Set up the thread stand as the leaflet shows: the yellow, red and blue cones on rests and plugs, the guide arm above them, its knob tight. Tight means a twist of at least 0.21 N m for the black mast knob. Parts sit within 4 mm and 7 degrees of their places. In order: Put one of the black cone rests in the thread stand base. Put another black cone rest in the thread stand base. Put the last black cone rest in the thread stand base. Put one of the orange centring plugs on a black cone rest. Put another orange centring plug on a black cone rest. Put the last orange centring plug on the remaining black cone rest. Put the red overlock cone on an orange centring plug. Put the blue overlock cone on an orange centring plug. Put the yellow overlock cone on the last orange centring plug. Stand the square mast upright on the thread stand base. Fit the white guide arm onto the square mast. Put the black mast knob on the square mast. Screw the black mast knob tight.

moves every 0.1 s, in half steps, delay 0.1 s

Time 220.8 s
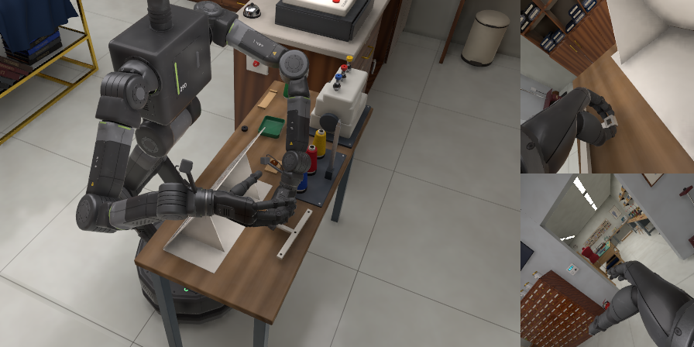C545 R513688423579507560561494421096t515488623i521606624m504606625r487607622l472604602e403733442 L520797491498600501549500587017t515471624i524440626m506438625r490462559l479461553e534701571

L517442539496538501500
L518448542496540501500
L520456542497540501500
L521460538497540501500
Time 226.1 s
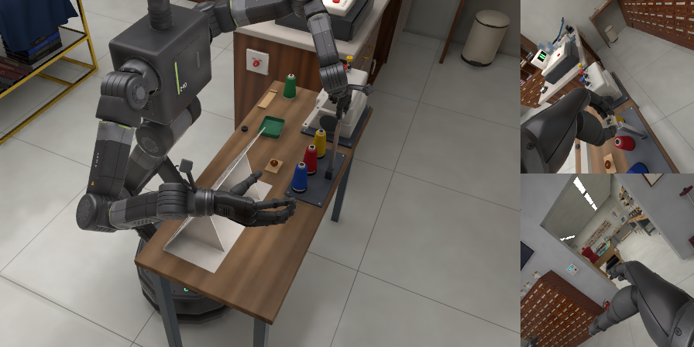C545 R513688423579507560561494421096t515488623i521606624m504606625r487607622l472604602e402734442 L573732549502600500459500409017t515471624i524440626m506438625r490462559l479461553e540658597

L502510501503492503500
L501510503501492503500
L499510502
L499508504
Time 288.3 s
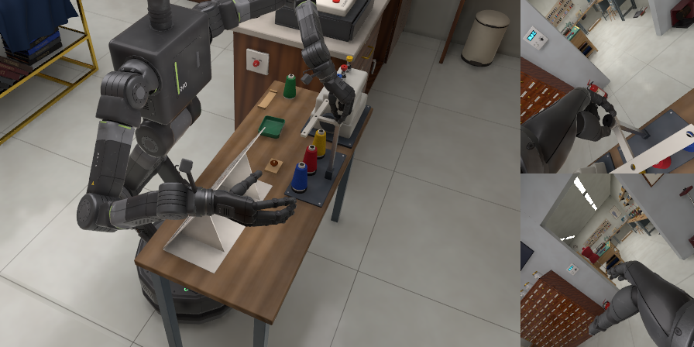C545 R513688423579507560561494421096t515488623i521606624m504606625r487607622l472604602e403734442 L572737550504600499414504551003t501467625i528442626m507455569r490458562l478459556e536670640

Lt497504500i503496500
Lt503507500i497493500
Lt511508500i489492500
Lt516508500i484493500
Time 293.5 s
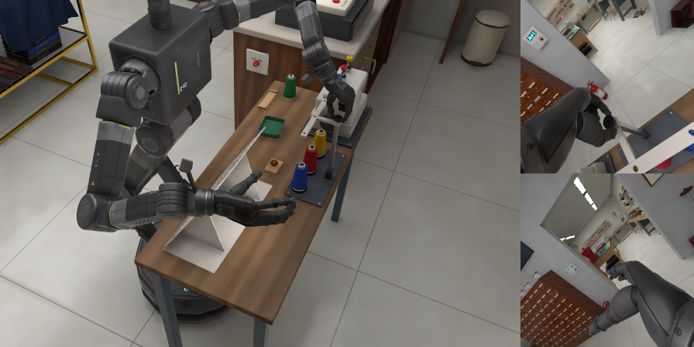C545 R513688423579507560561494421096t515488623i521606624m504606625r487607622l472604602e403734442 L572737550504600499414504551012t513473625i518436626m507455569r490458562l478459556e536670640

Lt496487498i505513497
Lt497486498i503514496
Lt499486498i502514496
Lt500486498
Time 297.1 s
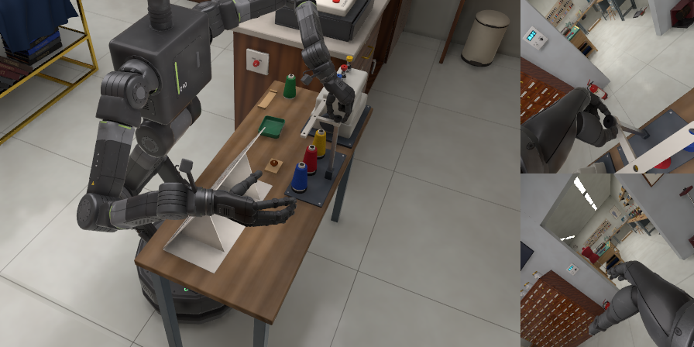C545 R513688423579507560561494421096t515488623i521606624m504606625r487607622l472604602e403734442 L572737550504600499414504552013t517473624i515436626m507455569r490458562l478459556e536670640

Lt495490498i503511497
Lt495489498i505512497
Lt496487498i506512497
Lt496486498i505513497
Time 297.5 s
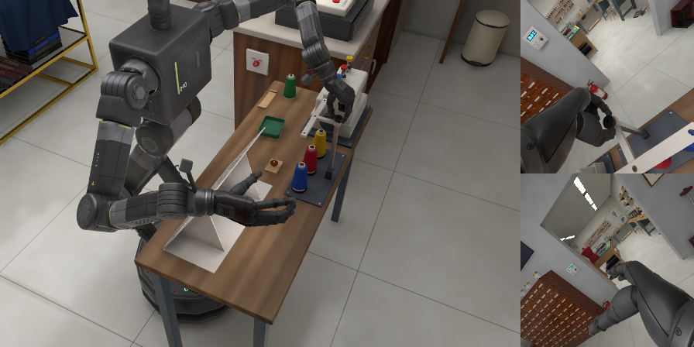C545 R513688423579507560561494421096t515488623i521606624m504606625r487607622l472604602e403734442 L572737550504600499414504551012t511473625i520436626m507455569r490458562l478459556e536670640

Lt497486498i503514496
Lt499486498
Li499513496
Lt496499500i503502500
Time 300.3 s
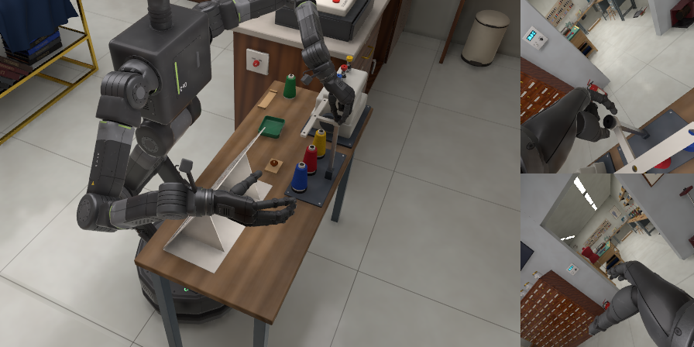C545 R513688423579507560561494421096t515488623i521606624m504606625r487607622l472604602e403734442 L572737550504600499414504552009t499471625i531438625m507455569r490458562l478459556e536670640

Lt516506500i485495500
Lt511500500i491500500
Lt505493499i497507499
Lt501488498i500512498
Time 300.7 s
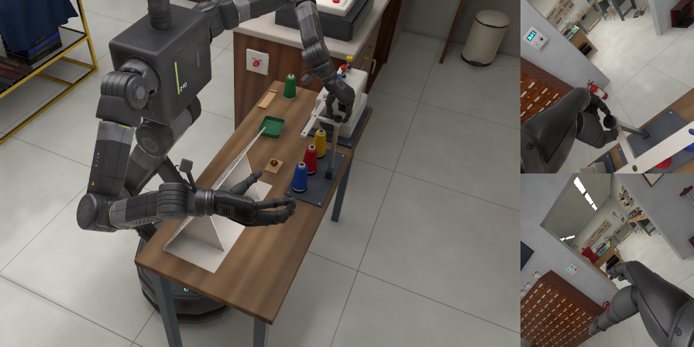C545 R513688423579507560561494421096t515488623i521606624m504606625r487607622l472604602e403734442 L572737550504600499414504552015t517475625i516434625m507455569r490458562l478459556e536670640

Lt498489498i501512498
hold
Lt497490498i503511497
Lt496489498i504511497
Lt495488498i505512497
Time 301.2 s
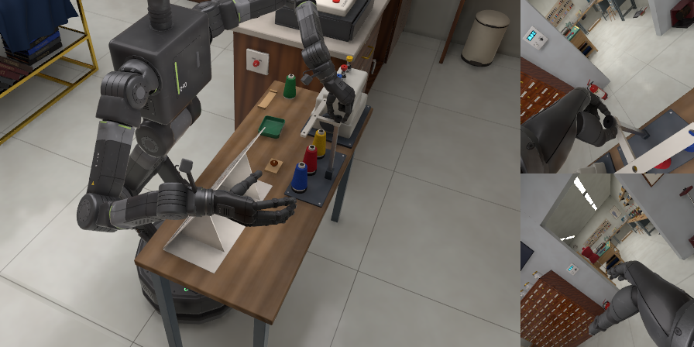C545 R513688423579507560561494421096t515488623i521606624m504606625r487607622l472604602e403734442 L572737550504600499414504552013t516473625i516436626m507455569r490458562l478459556e536670640

Lt494487498i505513497
Lt494486498i505514497
Lt496486498i503513497
Lt498488498i502511497
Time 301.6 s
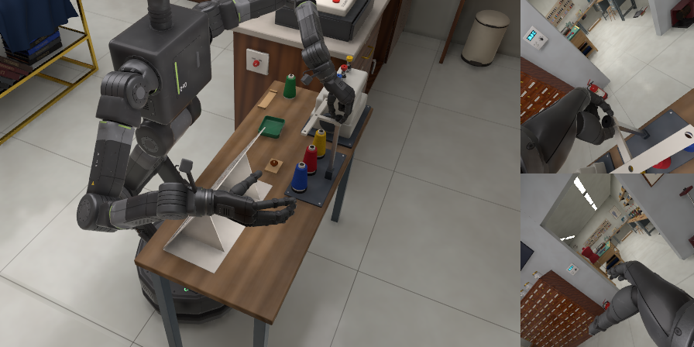C545 R513688423579507560561494421096t515488623i521606624m504606625r487607622l472604602e403734442 L572737550504600499414504552004t508468625i524442625m507455569r490458562l478459556e536670639

Lt500493499i501506498
Lt498501500i503499500
Lt493507501i506492502
Lt490509501i507490503
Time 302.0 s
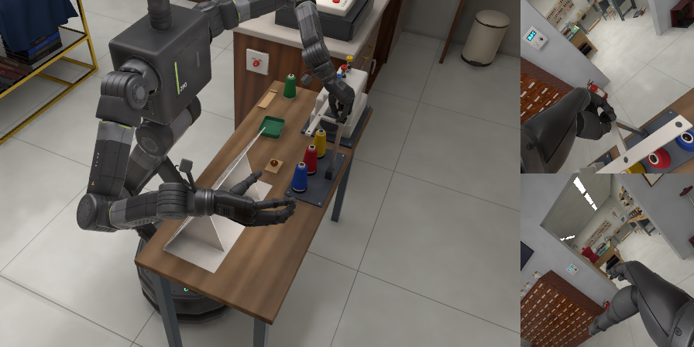C545 R513688423579507560561494421096t515488623i521606624m504606625r487607622l472604602e403734442 L572737550504600499414504552000t506461624i527449623m507455569r490458562l478459556e536670640

Lt495509501i503490502
Lt504509500i496491501
Lt512509500i488492500
Lt515507500i486494500
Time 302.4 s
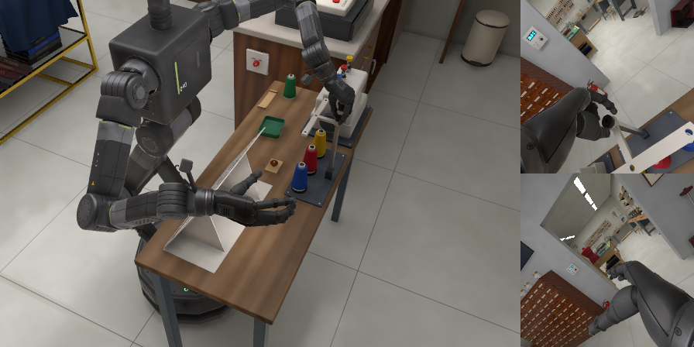C545 R513688423579507560561494421096t515488623i521606624m504606625r487607622l472604602e403734442 L572737550504600499414504552012t502472625i529436626m507455569r490458562l478459556e536670640

Lt498499500i501501500
Lt502499500i498499500m500501503r500501501l500501501
Lt504500499i496497499m500501505r500500502l500500502
Ll500500502
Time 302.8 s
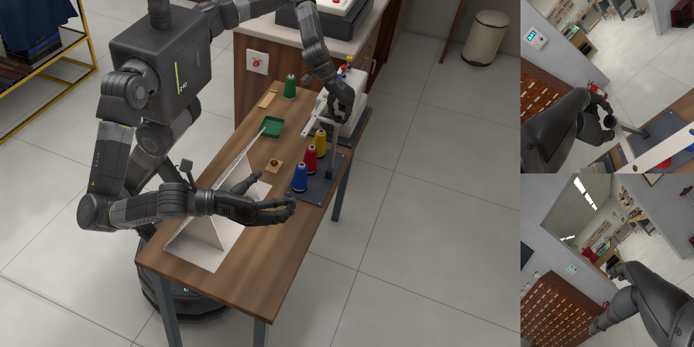C545 R513688423579507560561494421096t515488623i521606624m504606625r487607622l472604602e403734442 L572737550504600499414504552016t509475625i522433626m507456571r490459563l478460556e536670640

Li496498500r500500502
Li498500500
L499488502r500501501l500501501
L499472502
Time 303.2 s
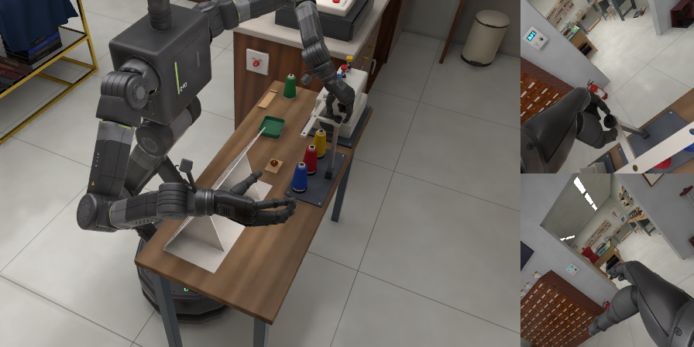C545 R513688423579507560561494421096t515488623i521606624m504606625r487607622l472604602e403734442 L572737550504600499414504552019t515476624i516430626m507456574r490459565l478460558e536670640

L499468502r500501501
Ll501500501
L497494501
Ll501500501
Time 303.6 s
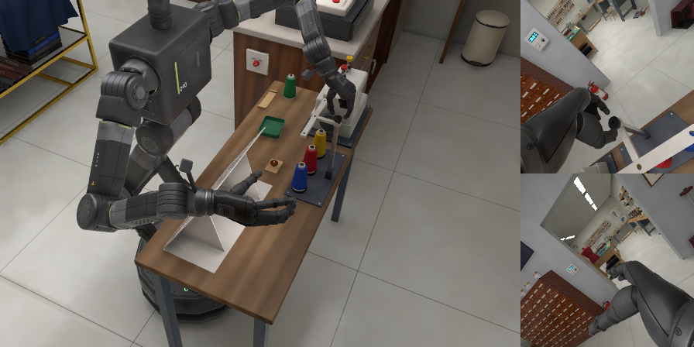C545 R513688423579507560561494421096t515488623i521606624m504606625r487607622l472604602e403734442 L572733550504600499414504552018t515476624i515430625m507456574r490460566l479460560e535668640

hold
Li500499500
Lt500505501i500495501m499499504
Lt500516502i502483502m498494525
Lt500523501i504475501m498471545
Lt501526499i507472498m497450544
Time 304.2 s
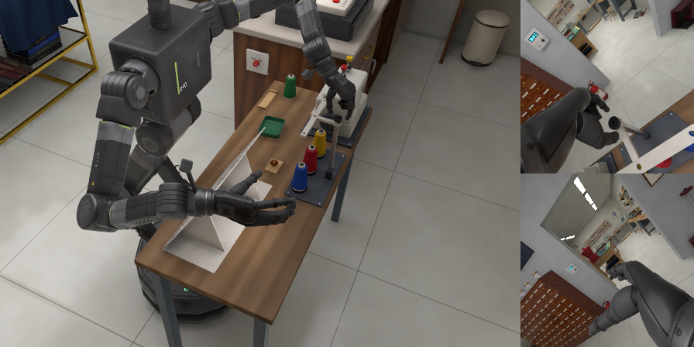C545 R513688423579507560561494421096t515488623i521606624m504606625r487607622l472604602e403734442 L572733550504600499414504552044t515490626i517413627m505450601r490460566l479461560e535668640

Lt501518498m501445525
Lt500513497i504491497m503470506
Li502497499m503484499
hold
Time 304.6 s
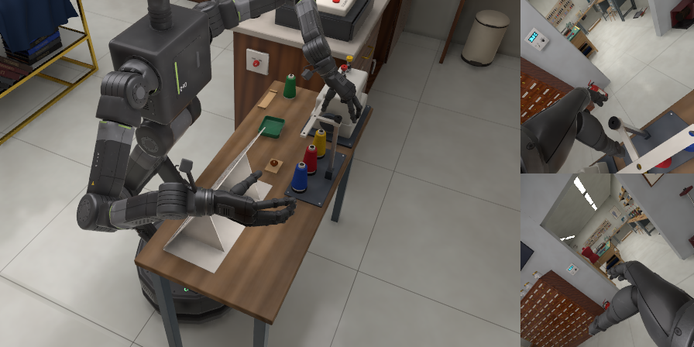C545 R513688423579507560561494421096t515488623i521606624m504606625r487607622l472604602e403734442 L572733550504600499414504552096t515510623i523397625m506399625r490460566l479461560e535668640

Lm501495500
Lt500501500
hold
hold
hold
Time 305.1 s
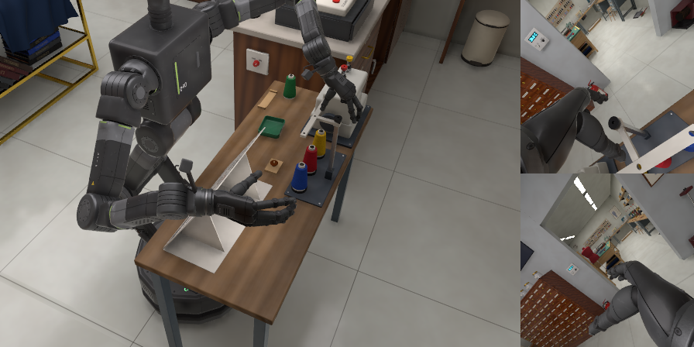C545 R513688423579507560561494421096t515488623i521606624m504606625r487607622l472604602e403734442 L572733550504600499414504552096t515513623i524396625m507394625r490460566l479461560e535668640

L499500502500492500500t500497501i500503501m500503500
L499502502500484500500t500492502i500508501m500509500
L497506501500474500500t500489501i500511500m500512500
L497508501500470500500t500489500m500512500
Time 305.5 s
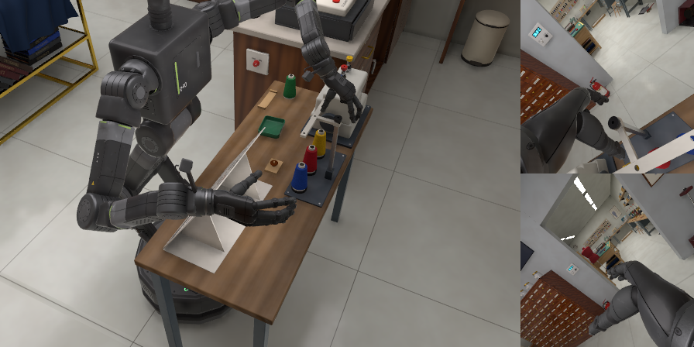C545 R513688423579507560561494421096t515488623i521606624m504606625r487607622l472604602e403734442 L572734550504600500410504543087t515505625i523405627m506402625r490460566l479461560e536668638

L497508501500466500500t500490500i500504498m500512500
L499508502500466500500t500489500i500506499m500512500
L499508502500466500500t500487500i500511500m500512500
L499508502500466500500t500489500i500512500m500512500
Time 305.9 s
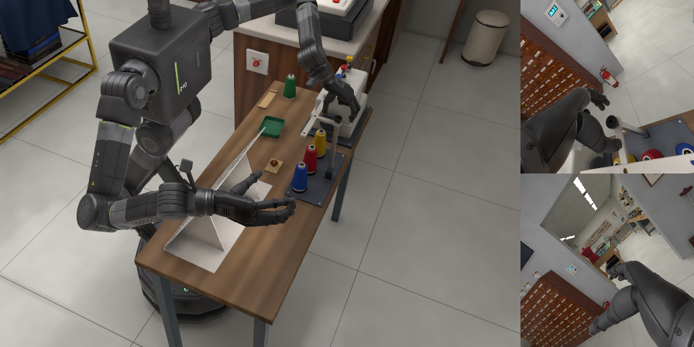C545 R513688423579507560561494421096t515488623i521606624m504606625r487607622l472604602e403734442 L572736550504600500402504520061t515491625i523414625m506417625r490460566l479461560e539669632

L499508502500470500500t500490500i500512500m500505500
L499506502500474500500t500497500i500505500m500505500
L499502502500484500500t500498500i500504500
Lt500501500i500501500m500501500
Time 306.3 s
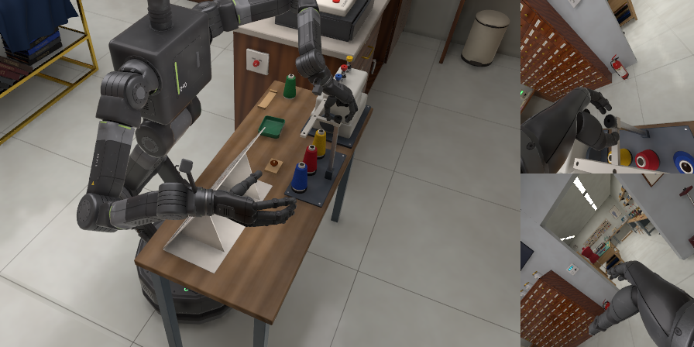C545 R513688423579507560561494421096t515488623i521606624m504606625r487607622l472604602e403734442 L572737550504600501400504503044t515483625i523424625m506424625r490460566l479461560e540669628

Lt500496499i500503499m500502499r500500499l500500499
Lt500498500i500501500m500501500r499500500l500501500
Lt500497500i500501500m500502500
Lt500494499i500503500m500503499r500500498l500500499
Lt500499500i501500500m500499500r501500500l501500500
Lt500501500
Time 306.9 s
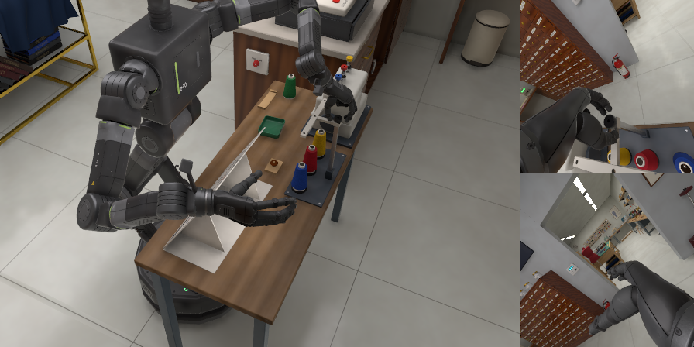C545 R513688423579507560561494421096t515488623i521606624m504606625r487607622l472604602e403734442 L572737550504600501400504502037t515479624i523427625m506427625r490460566l479461559e540669627

Lm500498501r500500501l500500501
Li500499500
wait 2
Lt500495500i500505500m500505500
hold
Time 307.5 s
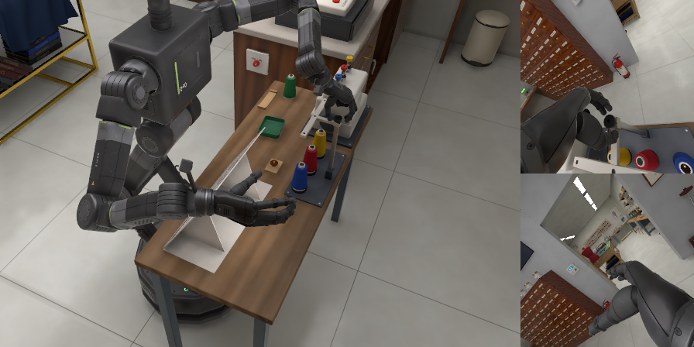C545 R513688423579507560561494421096t515488623i521606624m504606625r487607622l472604602e403734442 L572737550504600501400504502038t515479624i524427625m506427625r490460566l479461560e540669627

Lm500505500
Lt500496500i500504500m500505500
Li500504500m500505500
Lt500497500i500504500m500505500
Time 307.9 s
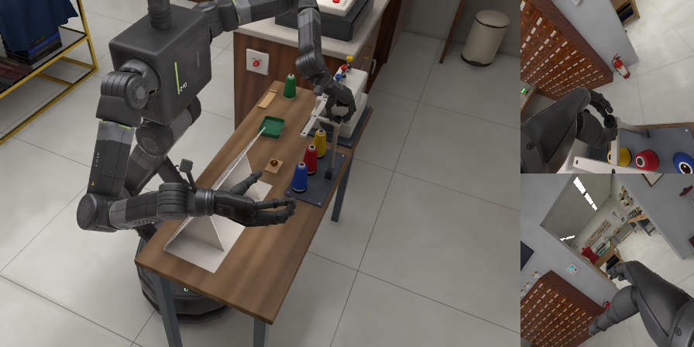C545 R513688423579507560561494421096t515488623i521606624m504606625r487607622l472604602e403734442 L572737550504600501400504502026t515474624i524433625m506434625r490460566l479461560e540669627

Lt500496500i500505500m500505500
Lt500501500i500504500m500501500
Li500505500
Lt500493498i499502499m500504498
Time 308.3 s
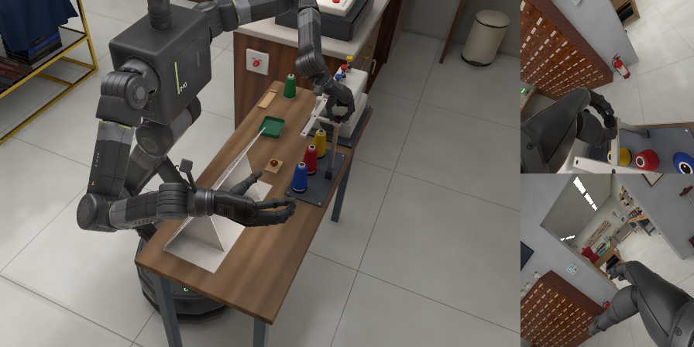C545 R513688423579507560561494421096t515488623i521606624m504606625r487607622l472604602e403734442 L572737550504600501400504502023t515474625i524437625m506436626r490460566l479461560e540669627

Lt501483496i499505498m500508497r500500497l500500498
Ll501500497
Lt501483496i499506498m499508497r500500497
Lt501483495i498507498m499509497r500500497l501499497
Li498508498r500500497
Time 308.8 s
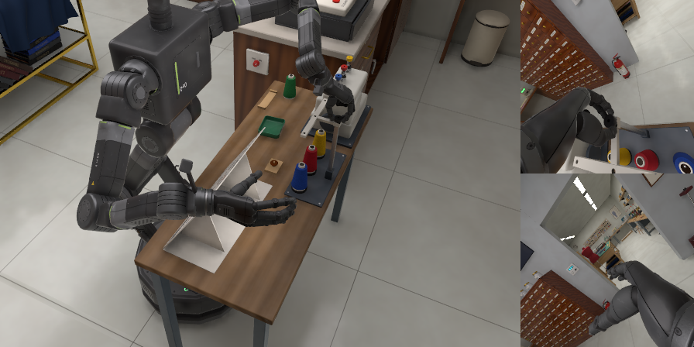C545 R513688423579507560561494421096t515488623i521606624m504606625r487607622l472604602e403734442 L572737550504600501400504502020t515472624i524437625m507437625r490460563l479461557e540669627

Lt502483495r500500497l500500498
Lt502482495m500510496r500500497l500500498
L499498502500502500500t502482494i499509497l500500498
L499500502500514500500t502481494r500499497l500499498e496496511
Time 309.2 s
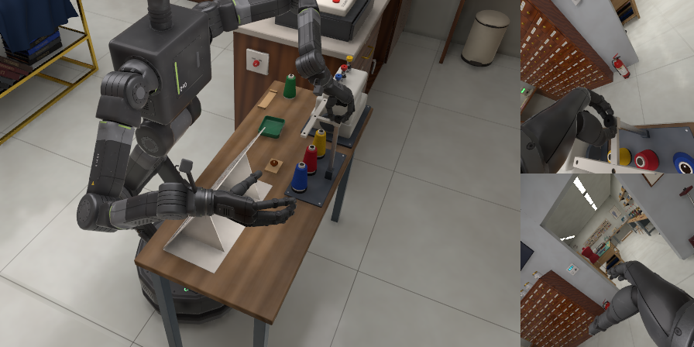C545 R513688423579507560561494421096t515488623i521606624m504606625r487607622l472604602e403734442 L572737550504600501400504502020t515471624i524437625m506437626r490460560l479460554e540669627

L499500502500526500500l500499498
L501500503500534500500t501480494i498509497m499511496
L501500503500536500500i498510497r499499499l500499499
L504500501500538500500t499478493l500499499
